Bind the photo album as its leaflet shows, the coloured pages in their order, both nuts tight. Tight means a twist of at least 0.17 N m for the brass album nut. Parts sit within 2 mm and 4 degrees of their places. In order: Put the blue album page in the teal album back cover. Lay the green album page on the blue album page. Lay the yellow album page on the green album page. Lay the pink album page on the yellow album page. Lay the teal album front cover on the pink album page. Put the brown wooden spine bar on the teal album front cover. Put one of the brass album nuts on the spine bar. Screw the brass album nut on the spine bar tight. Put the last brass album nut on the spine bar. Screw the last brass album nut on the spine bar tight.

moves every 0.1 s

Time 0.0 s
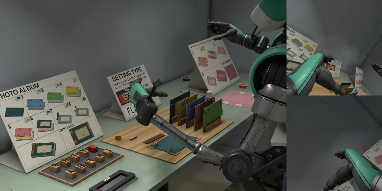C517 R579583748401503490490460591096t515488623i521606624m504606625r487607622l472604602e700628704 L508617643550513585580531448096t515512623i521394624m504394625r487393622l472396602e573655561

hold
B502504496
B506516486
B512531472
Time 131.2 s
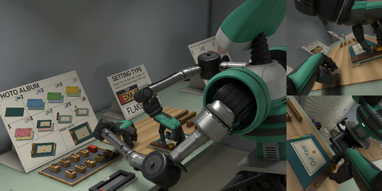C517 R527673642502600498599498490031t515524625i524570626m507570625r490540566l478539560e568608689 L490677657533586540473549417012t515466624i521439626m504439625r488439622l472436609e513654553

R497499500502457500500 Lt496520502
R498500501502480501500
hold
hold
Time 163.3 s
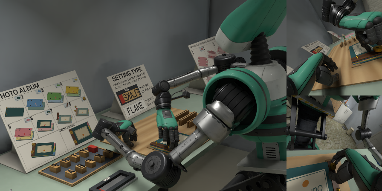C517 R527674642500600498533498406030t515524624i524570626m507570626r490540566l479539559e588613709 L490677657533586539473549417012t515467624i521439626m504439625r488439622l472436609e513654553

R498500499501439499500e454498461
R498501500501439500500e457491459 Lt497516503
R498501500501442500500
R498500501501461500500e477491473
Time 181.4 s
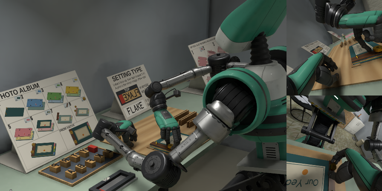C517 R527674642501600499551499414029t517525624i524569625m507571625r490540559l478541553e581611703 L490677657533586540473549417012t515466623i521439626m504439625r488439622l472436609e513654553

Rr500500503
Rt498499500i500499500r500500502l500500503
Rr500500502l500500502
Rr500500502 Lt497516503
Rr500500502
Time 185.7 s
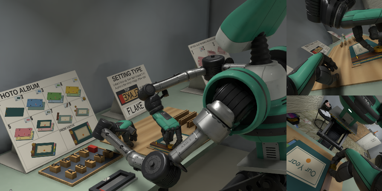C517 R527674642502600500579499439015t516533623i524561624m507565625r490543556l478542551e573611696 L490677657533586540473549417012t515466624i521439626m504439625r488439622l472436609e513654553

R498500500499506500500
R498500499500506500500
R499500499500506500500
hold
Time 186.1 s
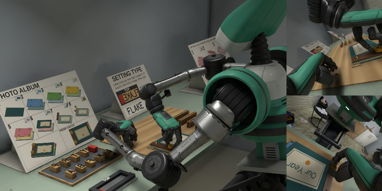C517 R527674642502600500574499433015t515533623i524561624m507566625r490543556l478542551e575611698 L490677657533586539473549417012t515467624i521439626m504439625r488439622l472436609e513654553

hold
R498500499500503500500
R498500499500505500500
R498500499500506501500
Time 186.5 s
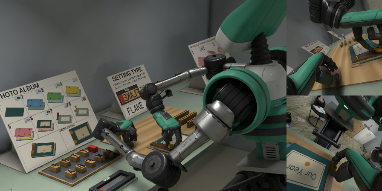C517 R527674642502600499571498430015t514533623i524561624m507566625r490543556l478542551e575611698 L490677657533586539473549417012t515467624i521439626m504439625r488439622l472436609e513654553

R498500499500506501500
R498500499500506500500
R498500499499506500500t507525490i498491497m498483493
hold
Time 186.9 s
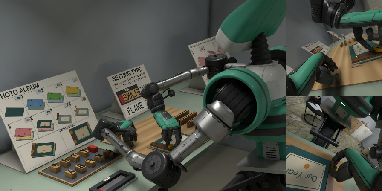C517 R527674642501600499566499425015t513533623i524560624m507566625r490543556l478542551e577612700 L490677657533586539473549417012t515467624i521439626m504439625r488439622l472436609e513654553

hold
R498500499500501500500t506519493i498493497m499487495
Rt502507498i499497499m500496499
Rt500499500i499500500m501501500
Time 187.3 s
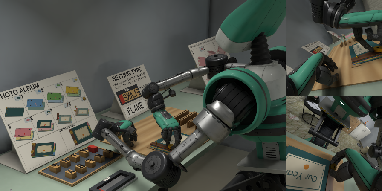C517 R527674642501600499564498423016t514532623i525561625m506566625r490543556l478542551e577612700 L490677657533586539473549417012t515467624i521439626m504439625r488439622l472436609e513654553

Rt500499500i500501500m501502500
Rt500499500i500501500m500502500
Rt500499500i500501500m500503500
Rt500494500i500505500m500506500r500499501l500499501
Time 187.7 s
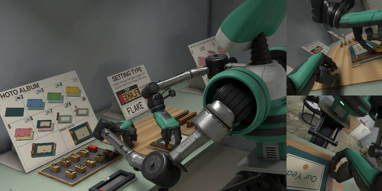C517 R527674642501600499564499423021t513530624i525564625m507568625r490543556l478542551e577612700 L490677657533586540473549417012t515466624i521439626m504439625r488439622l472436609e513654553

Rt501491500i500508500m500505500r500499502l500500503
Rt501493500i499508500m500502500r500498506l501498505
Ri499504500r500499504l500499503
Rt501499501r500499507l501498505
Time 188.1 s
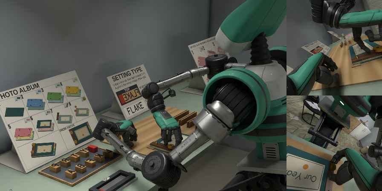C517 R527674642501600499564499423035t514522624i524572625m507572625r490541561l478540556e577612700 L490677657533586540473549417012t515466624i521439626m504439625r488439622l472436609e513654553

Rr500499505
Rr500499503
Rr500500501l500500501 Lt498517502
Rr500500501l500500501
hold
R499499501
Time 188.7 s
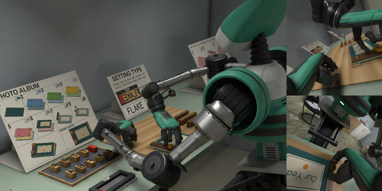C517 R527674642501600499564499423035t515522625i524572625m507572625r490540566l478539560e577612700 L490677657533586540473549417012t515466624i521439626m504439625r488439622l472436609e513654553

R499494502500501500500
R498489504500503500500
R493484513500508500500e506490507
R488482523500514500500e510488510
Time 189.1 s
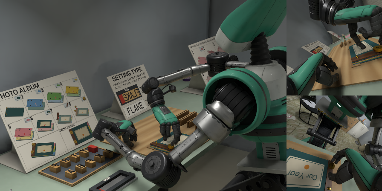C517 R525669645501600499558499419035t515522625i524572625m507572625r490540566l478539560e579610702 L490677657533586540473549417012t515466624i521439626m504439625r488439622l472436609e513654553

R482481536500523500500e516489515
R478482543500529500500e518492516
R471483545500532500500e514493512 Lt497516503
R464483541500533500500e508492506
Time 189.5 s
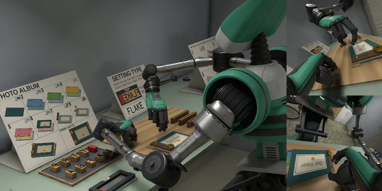C517 R517662660500600499527499404035t515522625i524572625m507572625r490540566l478539560e585606707 L490677657533586540473549417012t515466624i521439626m504439625r488439622l472436609e513655553

R456483532500533500500e496492497
R449484524500533500500e487493490
R443483517501533500500e479492483
R441485513501533500500e475492478
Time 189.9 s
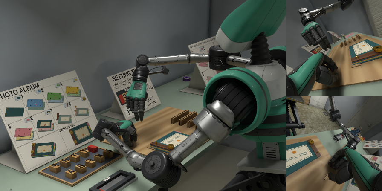C517 R495654671501600499475499403035t515522625i524572625m507572625r490540566l478539560e580603704 L490677657533586540473549417012t515466624i521439626m504439625r488439622l472436609e513654553

R441486511501533501500e474492475
R445490510501533501500e476493474
R457503506501533501500e486497485 Lt497517502
R470518502501533501500e497500498
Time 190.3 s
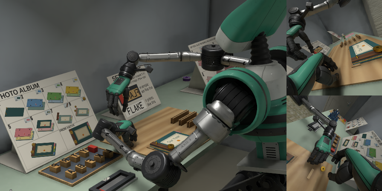C517 R475652674501600499434500425035t515522625i524572625m507572625r490540566l478539560e571600694 L490677657533586540473549417012t515466624i521439626m504439625r488439622l472436609e513654553

R485535497501532501500e507502510
R496544494501529501500e511501513
R502545493500522501500
R503537493500516501500
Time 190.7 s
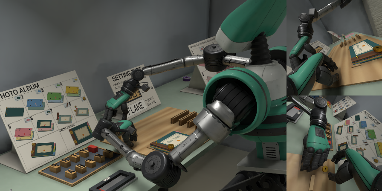C517 R473668672500600499411500454035t515522625i524572625m507572625r490540566l478539560e574601698 L490677657533586540473549417012t515466624i521439626m504439625r488439622l472436609e513654553

R502523496
hold
R499502500500500500500
hold
R500502500
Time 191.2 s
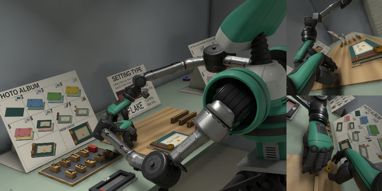C517 R474672671500600500409500458035t515522625i524572625m507572625r490540566l478539560e575602698 L490677657533586540473549417012t515466624i521439626m504439625r488439622l472436609e513654553

R501506499
R502510499
R502513499
R501514500
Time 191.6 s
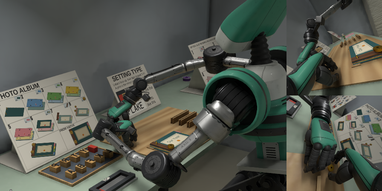C517 R475676671500600500409500458035t515522625i524572625m507572625r490540566l478539560e575603698 L490677657533586540473549417012t515466624i521439626m504439625r488439622l472436609e513654553

R500512501
R499508501
hold
hold
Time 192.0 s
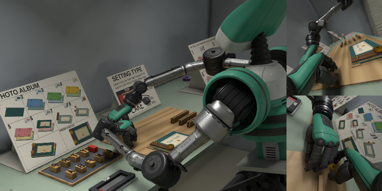C517 R475678671500600500409500458035t515522625i524572625m507572625r490540566l478539560e575605698 L490677657533586540473549417012t515466624i521439626m504439625r488439622l472436609e513654553

hold
Rt500506500i500495501m499495500
Ri500491501 Lt497517503
Rt500506500i500495500m500495500
Rt500505500i500495500m500495500
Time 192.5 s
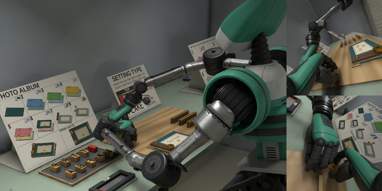C517 R475678671500600500409500458023t515528625i524565626m506567625r490540566l478539560e575605698 L490677657533586540473549417012t515466624i521439626m504439625r488439622l472436609e513654553

Rt500504499i500496499m500498499
Rt501510497i499493498m500496498r500500498l501501498
Rt501511497i499493498m500496498r500500497
Rr500500497l501500497
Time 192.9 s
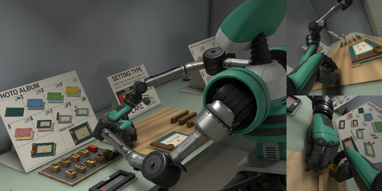C517 R475678671500600500409500458018t515531624i524563625m506564624r490540564l479540558e575605698 L490677657533586540473549417012t515466624i521439626m504439625r488439622l472436609e513654553

Rt501511497m500495499r500500497l500500497 Lt497518502
Rt502510497r500500497
R499500500m500496499r500500497l500500498
R499498500t502508498m500497499r500500497l501501498
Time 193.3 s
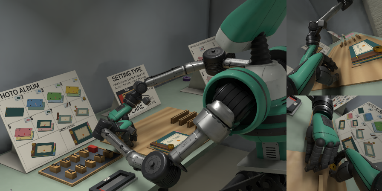C517 R475678671500600500409500458017t515531624i524563625m506564625r490540561l479540555e575605698 L490677657533586540473549417012t515466624i521439626m504439625r488439622l472436609e513654553

R501494501500499500500t501507499i499495499l501501498
R503488503500496500500r500501497l500501498
R506482507500489500500t501506498m500498499l500500498e506495506
R510477511500481500500t501505499i499496499l500501498
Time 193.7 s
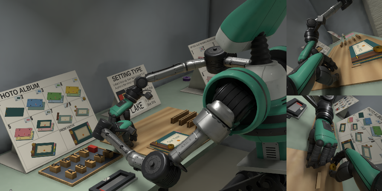C517 R477673673500600500414500449018t515530624i524563626m506564625r490541557l479541552e576604700 L490677657533586540473549417012t515466624i521439626m504439625r488439622l472436609e513654553

R515473514500474500500t501503499i499497499m500499500r499502500l500501500
R519471517500469499500r500501501l500500501
R520471516500467499500i500498499r500501502l500499502
R518474512500466499500r500500502
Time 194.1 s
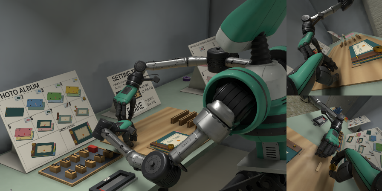C517 R484661679500600500443500418019t515529624i524563625m506564625r490542559l478541553e578605702 L490677657533586540473549417012t515467624i521439626m504439625r488439622l472436609e513654553

R516479504500466499500
R513485495500465499500t501505499i499497499m500499499e481495480
R510490487500465499500t501506498i499496499m500498499r500500499e477495474
R507493481500465499500t501507498m500497499l500501499
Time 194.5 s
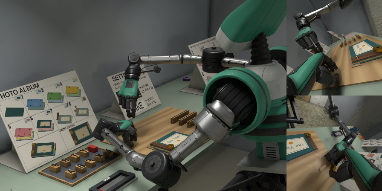C517 R489655676499600500488500401019t515530624i524563625m506564625r490542559l478540554e572603695 L490677657533586540473549417012t515466624i521439626m504439625r488439622l472436609e513654553

R507496478500465499500t501508498i499495499r500501498
R507497477500465499500t501509498i499494499m500496499r500501498l500501498
R509499478501466499500r500501498
R512502478501466499500
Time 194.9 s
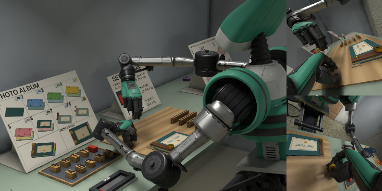C517 R493654667499600500535501406018t515530624i524563626m506564625r490543557l478542552e563603681 L490677657533586540473549417012t515466624i521439626m504439625r488439622l472436609e513654553

R516507479501466499500t501507499m500497499
R521513479500466499500t500506499i499496499m500498499e499502498
R525518480500466499500t500505499e502502508
R527520481500466499500t501504499i500498499m500499499r500499501l501499501
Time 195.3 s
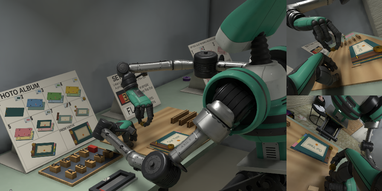C517 R502659659499600500575501433018t515530624i524562626m506564625r490543557l478542551e562604679 L490677657533586540473549417012t515466624i521439626m504439625r488439622l472436609e513654553

R526521481500467499500t501503499r500499503l501499502
R524521482500469499500t501502499m499500500r500499504l501499503
R520520485500475499500t501503499m500499500r500499503l500499503
R515518490500482499500t501507498i499497499m500498499
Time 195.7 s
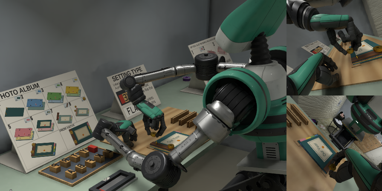C517 R511667652500600500595500468019t515529624i524563625m506564625r490541561l478540555e563607682 L490677657533586540473549417012t515466624i521439626m504439625r488439622l472436609e513654553

R508513495500490500500t501509498i499496499m500497499r500500499l500500499
R503507498500495500500t501510498i499495499m500496499r500500497l501501498
Rt501510498i499494499l501501498
Rt501509498i499494498r500501497l500501498
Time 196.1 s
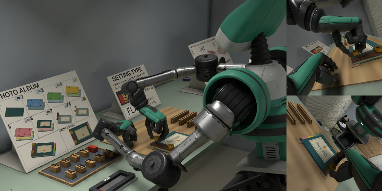C517 R513669651499600501597501474018t515531624i524563626m506564625r490541558l479541553e563608682 L490677657533586540473549417012t515466624i521439626m504439625r488439622l472436609e513654553

Rt501507498
R499501501t501505499i499496499m500498499
R499502502t501504499i499497499r499500501
R499503502l501500501
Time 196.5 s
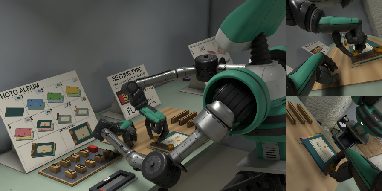C517 R513670651500600500597501474018t515530624i524563625m506564625r490542557l478541552e563608682 L490677657533586540473549417012t515466624i521439626m504439625r488439622l472436609e513654553

R500504501t501504499i500497499r500500502l501499502
R500504501t501505499
R499505501t501506498
R499505500
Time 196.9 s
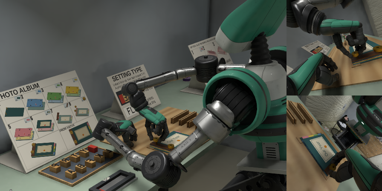C517 R513671652500600500597501474018t515530624i524562625m506564625r490542559l479540554e564609682 L490677657533586540473549417012t515466624i521439626m504439625r488439622l472436609e513654553

R499506500r500500499l500501499
R499505500t501507499i499495499m500497499
Rt501509498m500496498r500501498
Rt501510498i499494499l500501499
Rt501509498m500496499r499501498
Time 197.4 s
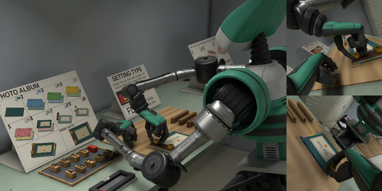C517 R513673651500600500597500474017t515530624i524562626m506564624r490543557l478542552e563610681 L490677657533586540473549417012t515466624i521439626m504439625r488439622l472436609e513654553

Rt501508498i499495498m500497499l500500499
R499501501500506499500t501510498i498494498m500496499
R499501501499515498500
R499501501499528499500t501510497
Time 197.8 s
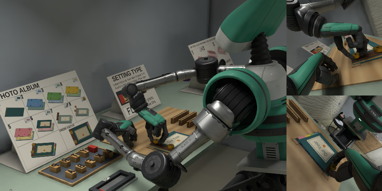C517 R513673651501600500592499461017t515531624i524563626m507564625r489543556l478542551e564611682 L490677657533586540473549417012t515466624i521439626m504439625r488439622l472436609e513654553

R500501501499543500500i499494498e519504531
R500502502499553500500
R500501502499556500500e535503544
R500501501499556500500t503511497m499495498
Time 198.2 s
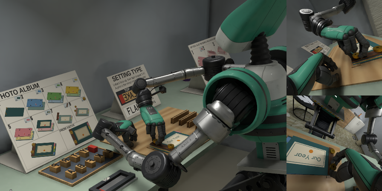C517 R513673652501600500552499415017t514531624i524562625m507564625r489543556l478542551e574612696 L490677657533586540473549417012t515466624i521439626m504439625r488439622l472436609e513654553

R500501501499557500500t503512497i499493498m499494498e543498541
R500501501499557500500
R501501501499557501500i499492498e541487530
R500501500499552501500
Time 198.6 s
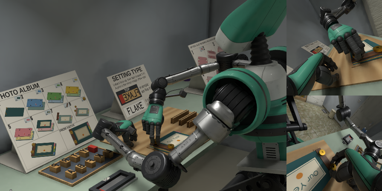C517 R513673651500600499466499406017t515531624i525562625m506564625r489543556l478542551e590610711 L490677657533586540473549417012t515467624i521439626m504439625r488439622l472436609e513655553

R500500500499545501500e521471513
R500501500500539500500
R500501500500535500500t503510497i498494498m500495498
R500500499500533500500t503509498m500496498e500467497
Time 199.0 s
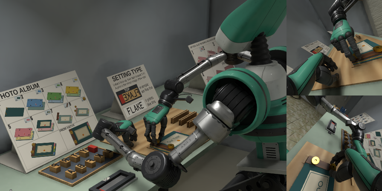C517 R514673651499600499423499436017t515531624i524562625m506564625r489543556l478542551e596598714 L490677657533586540473549417012t515466624i521439626m504439625r488439622l472436609e513654553

R500500499499532500500t503508498
R500501498500532500500
R500501499500537500500t502509498
R499500499500544500500e488514495
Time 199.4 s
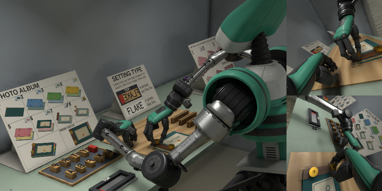C517 R514673651499600499402499480017t515531624i524562625m506564624r489543556l478542551e595594713 L490677657533586540473549417012t515466624i521439626m504439625r488439622l472436609e513654553

R498500499500550500500t503510497
R498500499500554500500e467513480
R498500499500556500500
R497500499501557499500e458513468
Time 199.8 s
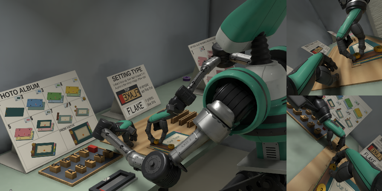C517 R513673650498600499414499552017t515531624i524562625m506564624r489543556l478542551e585600707 L490677657533586540473549417012t515466624i521439626m504439625r488439622l472436609e513654553

R498500499501558499500t503511497i499493498m500495498
R498500499501558499500t503512497e463518462
R499500499501545499500t503513497m500494498
R499500499501524499500 Lt497517502
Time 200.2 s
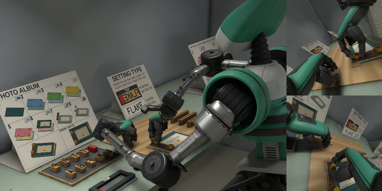C517 R513673650498600501467498594017t514531624i524562625m506564625r489543556l478542551e571606694 L490677657533586540473549417012t515466624i521439626m504439625r488439622l472436609e513654553

Rt503512497
Rt503510497m500494498
Rt504509497i498494498m500495498
R500500500500499499500t502505499i499497499m500497499
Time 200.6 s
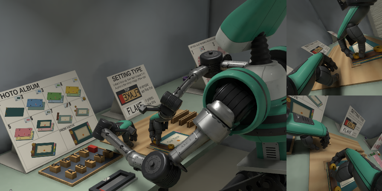C517 R513673650499600502469498595017t515531624i524562625m506564625r489543556l478542551e570607693 L490677657533586539473549417012t515467624i521439626m504439625r488439622l472436609e513654553

R501500501500497499500t500501500i501500500m500499500
R501500501500491499500t500499500i500501500m500501500
R501500501500482499500t500499500i500501500m500502500
R500501501500469500500t500498500i499502500m500503500e517487520
